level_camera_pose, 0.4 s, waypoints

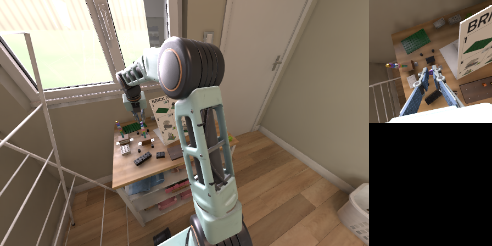R -252 411 576, -13 93 33, 93 0 36, 14. Base. Camera 596, 0 60 80, 100 0 0
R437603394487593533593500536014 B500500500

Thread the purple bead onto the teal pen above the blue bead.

R437605394487593533593500536024
